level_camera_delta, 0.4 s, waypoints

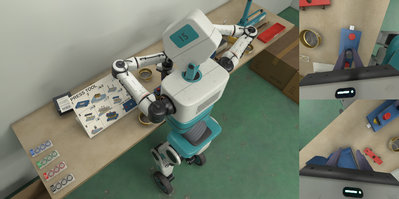R 308 1195 1191, 0 100 0, -100 0 9, 60. L 111 1249 1007, 0 100 0, 84 0 -54, 27. Base. Camera 2172, 0 82 58, 100 0 0

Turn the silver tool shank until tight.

R500500500 L500499499500528500473 B500500500
